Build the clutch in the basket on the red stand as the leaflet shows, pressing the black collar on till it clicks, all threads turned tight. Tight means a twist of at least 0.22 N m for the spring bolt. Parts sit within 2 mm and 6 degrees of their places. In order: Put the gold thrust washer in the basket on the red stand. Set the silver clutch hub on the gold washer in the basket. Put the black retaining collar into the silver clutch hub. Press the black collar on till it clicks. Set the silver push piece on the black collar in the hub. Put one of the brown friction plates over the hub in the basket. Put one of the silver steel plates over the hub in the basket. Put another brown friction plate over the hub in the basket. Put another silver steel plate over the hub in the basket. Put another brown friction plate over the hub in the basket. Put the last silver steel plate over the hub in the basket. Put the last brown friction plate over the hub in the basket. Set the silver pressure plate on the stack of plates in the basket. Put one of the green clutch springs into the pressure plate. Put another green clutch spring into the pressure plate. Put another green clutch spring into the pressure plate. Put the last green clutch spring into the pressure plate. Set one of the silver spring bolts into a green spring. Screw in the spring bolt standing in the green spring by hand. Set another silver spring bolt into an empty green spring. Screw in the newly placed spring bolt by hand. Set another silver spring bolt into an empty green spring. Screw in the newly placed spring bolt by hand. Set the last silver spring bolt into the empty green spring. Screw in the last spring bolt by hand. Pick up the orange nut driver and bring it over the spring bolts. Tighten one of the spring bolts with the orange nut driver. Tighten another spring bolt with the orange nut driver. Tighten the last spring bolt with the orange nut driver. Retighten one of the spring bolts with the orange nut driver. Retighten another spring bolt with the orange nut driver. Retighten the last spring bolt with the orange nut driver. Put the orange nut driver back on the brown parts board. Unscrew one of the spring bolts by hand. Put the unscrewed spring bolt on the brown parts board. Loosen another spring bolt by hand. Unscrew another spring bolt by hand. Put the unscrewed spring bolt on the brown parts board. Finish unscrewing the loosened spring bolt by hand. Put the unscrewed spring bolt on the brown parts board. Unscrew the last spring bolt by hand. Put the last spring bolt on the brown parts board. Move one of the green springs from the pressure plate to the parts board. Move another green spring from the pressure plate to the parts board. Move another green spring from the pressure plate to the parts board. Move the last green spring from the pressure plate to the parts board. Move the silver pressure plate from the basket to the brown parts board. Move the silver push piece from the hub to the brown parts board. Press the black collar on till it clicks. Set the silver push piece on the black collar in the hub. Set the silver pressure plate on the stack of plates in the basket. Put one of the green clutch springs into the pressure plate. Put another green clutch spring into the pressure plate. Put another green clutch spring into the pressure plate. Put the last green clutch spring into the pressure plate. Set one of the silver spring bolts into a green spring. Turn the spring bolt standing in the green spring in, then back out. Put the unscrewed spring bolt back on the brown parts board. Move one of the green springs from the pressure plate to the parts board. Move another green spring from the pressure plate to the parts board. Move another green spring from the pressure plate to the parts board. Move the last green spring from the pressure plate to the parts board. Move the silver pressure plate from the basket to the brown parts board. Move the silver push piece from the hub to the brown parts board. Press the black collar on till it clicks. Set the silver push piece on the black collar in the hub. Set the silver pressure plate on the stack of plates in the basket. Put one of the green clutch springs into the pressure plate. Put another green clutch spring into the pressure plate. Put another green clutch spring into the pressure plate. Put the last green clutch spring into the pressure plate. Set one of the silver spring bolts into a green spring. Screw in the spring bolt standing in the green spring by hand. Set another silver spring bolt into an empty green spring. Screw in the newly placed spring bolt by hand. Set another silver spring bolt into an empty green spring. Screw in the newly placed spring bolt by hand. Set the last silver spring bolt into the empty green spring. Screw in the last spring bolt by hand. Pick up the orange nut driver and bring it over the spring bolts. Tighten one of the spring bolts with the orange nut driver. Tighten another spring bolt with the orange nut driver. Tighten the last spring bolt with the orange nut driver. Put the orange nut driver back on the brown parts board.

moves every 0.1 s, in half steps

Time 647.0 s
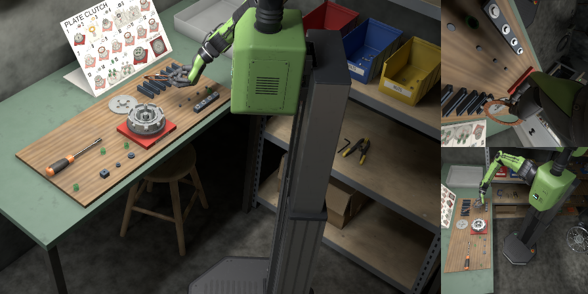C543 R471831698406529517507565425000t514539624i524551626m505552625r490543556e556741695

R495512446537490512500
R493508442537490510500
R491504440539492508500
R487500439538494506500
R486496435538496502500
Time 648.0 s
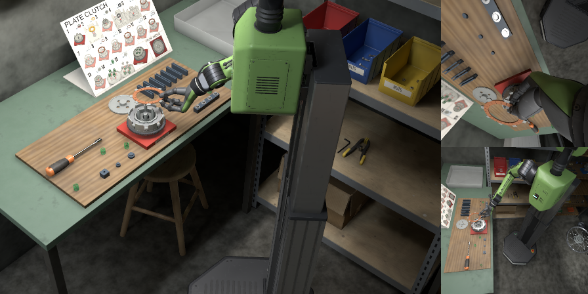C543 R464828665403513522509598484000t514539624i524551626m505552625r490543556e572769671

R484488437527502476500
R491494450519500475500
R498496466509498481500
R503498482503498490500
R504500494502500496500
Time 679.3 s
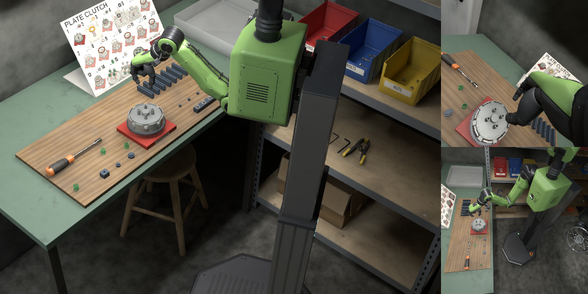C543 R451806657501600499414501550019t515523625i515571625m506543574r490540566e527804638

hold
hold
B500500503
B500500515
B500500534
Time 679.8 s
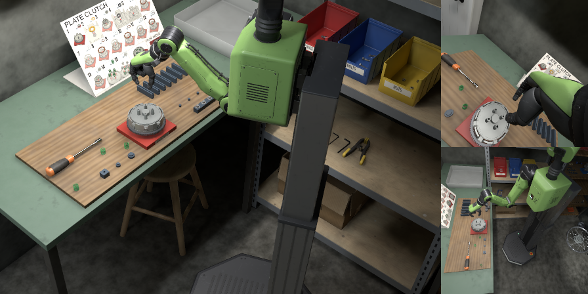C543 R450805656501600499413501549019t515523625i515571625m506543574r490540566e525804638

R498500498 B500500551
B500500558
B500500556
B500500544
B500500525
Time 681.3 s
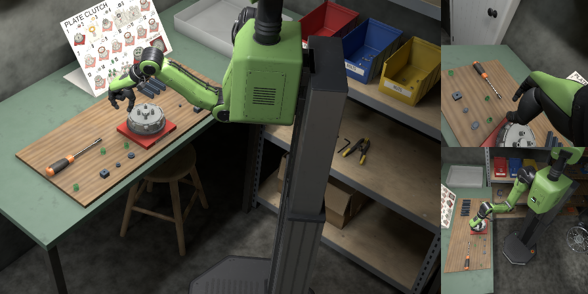C543 R435816635502600500405502530013t515527624i515568625m506543574r490540566e520806631

R502602502500496502500
R504600502500496502500i500501501
R506588504500496502500
R504566502
R502542502500498502500
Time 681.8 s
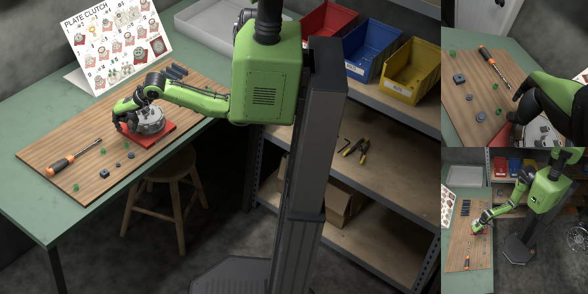C543 R436839636501600500404501527015t515526624i515568626m507543574r490540566e531808630

R500520500
R502506502
hold
hold
hold
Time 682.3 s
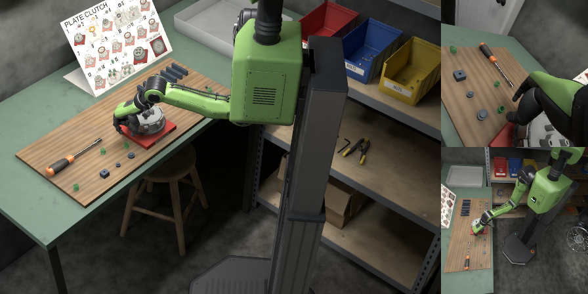C543 R436841636500600500404500527015t515526624i515568626m507543574r490540566e532808630

R498512496
R496526494500498500500
R495540490500496500500
R495546490500494502500
R498542492
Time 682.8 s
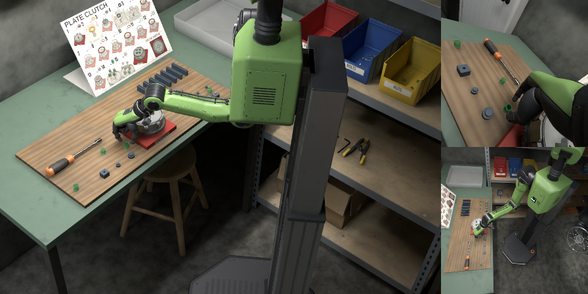C543 R435850635500600500403500523015t515526624i515568626m507543574r490540566e532808628

R500532496500498500500
R500516498
hold
hold
Rt500504500i500494499
Rt500505500
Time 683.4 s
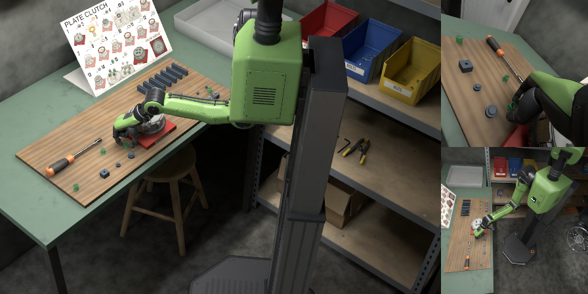C543 R435853634500600500403500523011t515528624i515565625m507543574r490540566e533808627

Ri500494500
Rt500504500i500496500
Ri500496500
Rt500504500i501495500
Rt500501500i501498500
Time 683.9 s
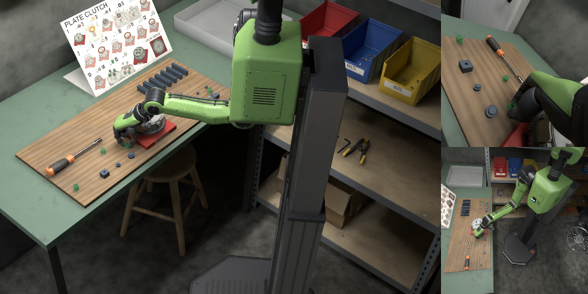C543 R435853634500600500403500523005t515532625i516560626m506543574r490540566e533808627

Rt500505498i501494498m500500499r500500498
R500498500t500506498m500500497r500500497
R500488500t501509498i501492498
R500474502500502500500m500500497r500500497
R502460504500504500500t500508498m500500497r500500497
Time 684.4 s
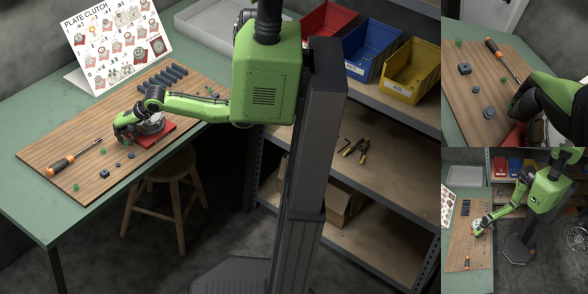C543 R435849635500600500403500524003t516533624i516560626m507543570r490540562e532808628

R505450510500508500500t500507498m500500497
R513436525498516502500i501492497m500500497r500500497
R522424541498524502500
R533422554498532502500m500500497r500501498
R540428564498536500500
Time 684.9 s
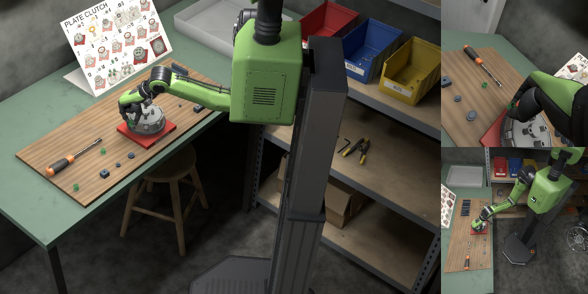C543 R441832644498600498409499542004t515533624i516559625m507544566r490541558e534807636

R542446570500538500500
R540464572502538498500i501493498m500501499r499501499
R534480570502538496500
R526490563502534496500
R519496547502526498500
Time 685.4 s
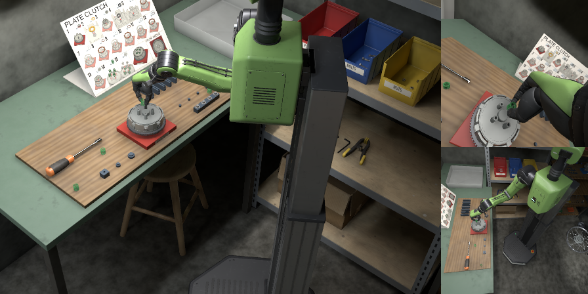C543 R449825661499600499427500569004t515533624i516559625m507544564r489542557e538801653

R512500531502518498500
R505500516
R502498506
R500498502
hold
hold
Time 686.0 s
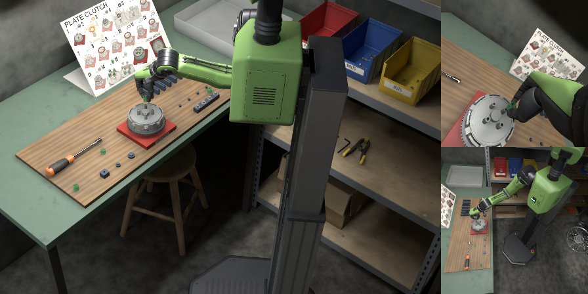C543 R451825664500600500431500573004t515533624i516559625m507544564r489542557e538799657

R500502500502496502500
R500504500504492502500
R502504500504490504500
R502504500506488504500
R502504500506486504500
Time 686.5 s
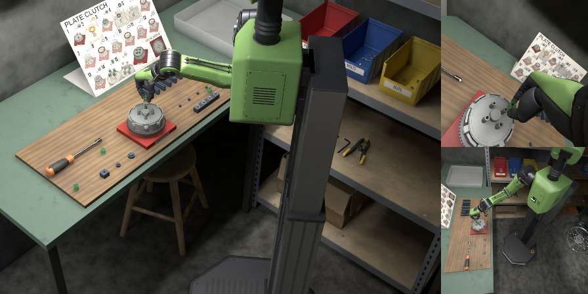C543 R451826664498600503426496568004t515533624i516559625m507544564r489542557e541798658

R500504500506486504500
R500504500506486506500
R500504498506484506500t502508498
R502504498506486504500
R502504498506486504500
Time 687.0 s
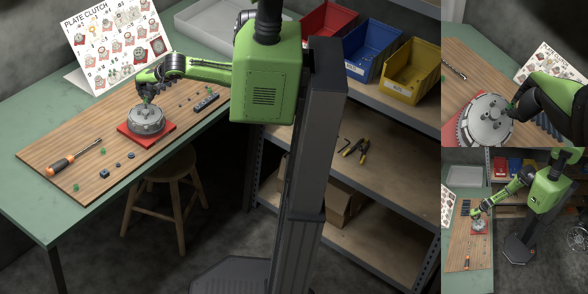C543 R451827664493599508418490557004t516533624i516559626m507544564r489542557e546797660

R502504498506486506500
R504504496506486506500
R504502496506486504500
R502502494506486504500
R502502494506486506500t500507498
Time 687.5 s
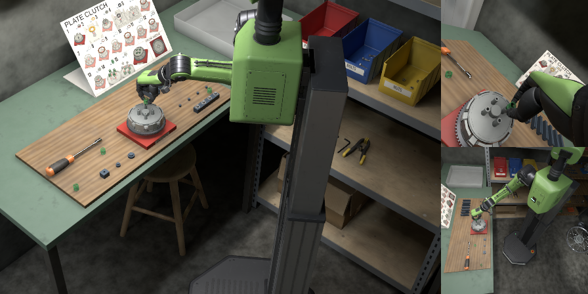C543 R451827663488599512412484545004t517533624i516559626m507544564r489542557e550795661

R504502494504486504500
R504502494504486504500
R504504496504488504500
R502508498502492502500
R500510500
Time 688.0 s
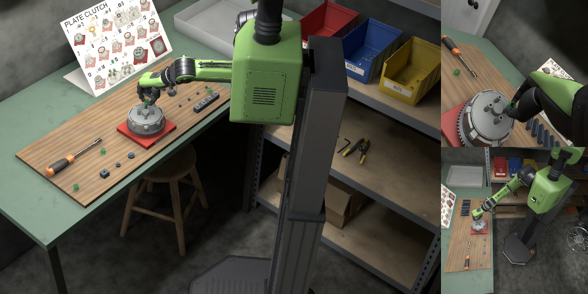C543 R452828663484598515409479535004t517533624i516559626m507544564r489542557e554793663

R498508500
R496502502498502500500
R496500502498506498500
R498500502498506498500
R498500502498506498500
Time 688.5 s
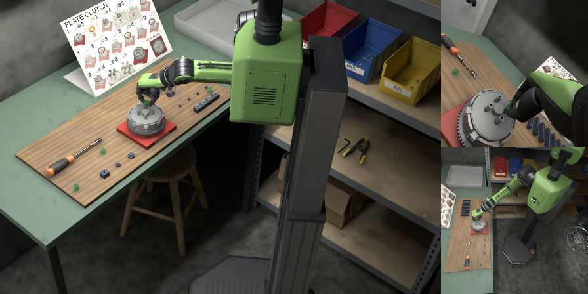C543 R451829663485598514409481538004t517533624i516559626m507544564r489542557e553794662

R498500502498506498500
R498500502496506500500t499507498
R498500500496506500500
R498500500498506498500
R498500500496508496500
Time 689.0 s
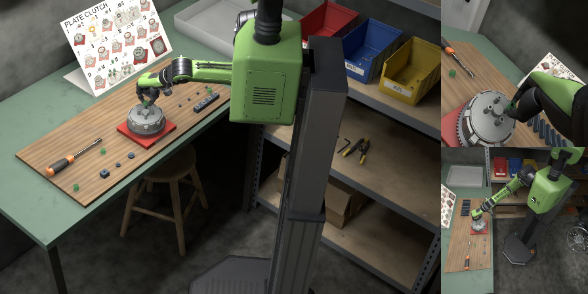C543 R451829663486598512411483543004t516533624i516559626m507544564r489542557e552795661

R498500502496510496500
R498500502494512496500
R498500502494512496500
R498500502494512496500
R498500502494512496500
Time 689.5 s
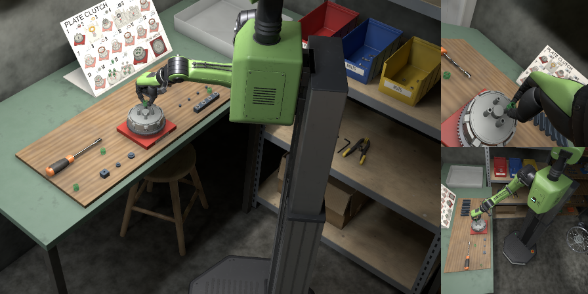C543 R450829664490599508416488553004t516533624i516559626m507544564r489542557e548797659

R500500502494514496500
R500500500494514496500
R498502500494512496500
R498504500496512494500
R500504502496512494500
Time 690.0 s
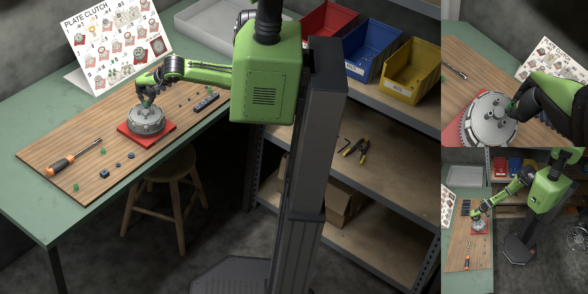C543 R450830664495600503422494562004t516533624i516559626m507544564r489542557e545798657

R500502500496512494500
R500504500496512496500
R500508500496506498500
R500512500
R500510500500498500500
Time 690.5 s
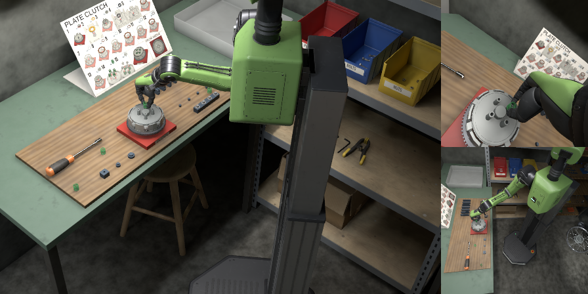C543 R450832664498600500427498568004t516533624i516559626m507544564r489542557e542799656

hold
hold
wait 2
Rt500504499i500496499
Rt499500500i500499500
Rt500498500i500501500
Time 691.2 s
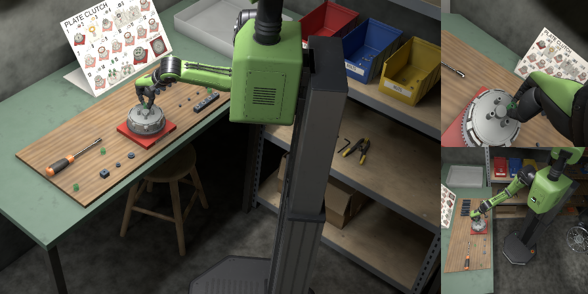C543 R450832664498600500426498567005t515532624i516560626m507544564r489542557e543799656

Rt500497500i500503500
Rt501496500i500504500
Rt500496500i499506500m500500502r500499502
Rt500498500m500501504r500499505
Rm500501504r501499505
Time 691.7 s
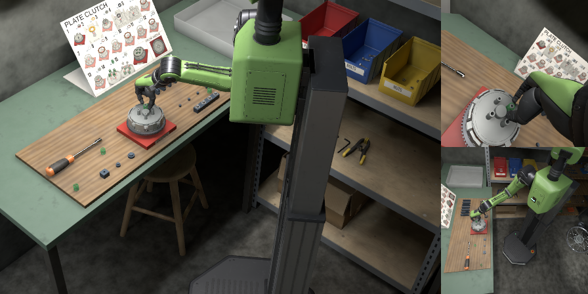C543 R450832664498600500426498567013t516528624i515567626m507545567r489541561e543799656

Rm499501504r501499506
Ri500499500m499498505
R500492500500502500500
R500478500500504500500m500499504r500500501
R492468492t499498500i500501500
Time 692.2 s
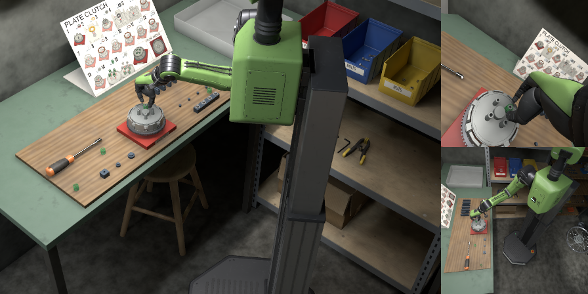C543 R450830664498600500427498569012t516527624i515567626m506543573r490540565e542799656

R477466479498498500500
R458482462498486498500
R443508447498472498500
R434530438498464498500
R430536432498462500500
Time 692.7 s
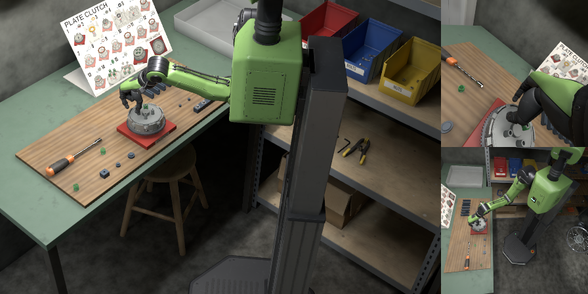C543 R438830652499600498415500553015t515526624i515568626m506544574r490540566e531804646

R430536428500462500500
R430538426500462500500
R432538426502462500500
R436536427502464502500
R448530439502472502500
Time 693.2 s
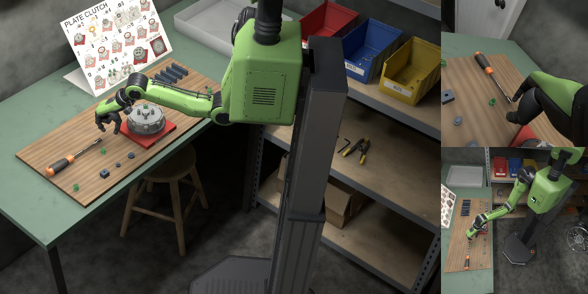C543 R421840634500600499403500523015t515526624i515568626m506544574r490540566e517806628

R463520456502480502500
R480510473500488500500
hold
R500502496
hold
hold
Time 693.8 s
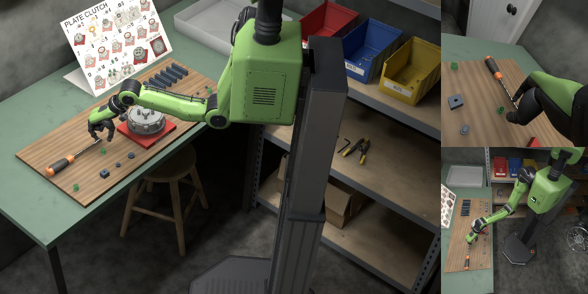C543 R417842629500600500401500516015t515526624i515568626m506544574r490540566e513805623

hold
R498512496
R498526492500498500500
R497538488500496502500
R499544488500494502500
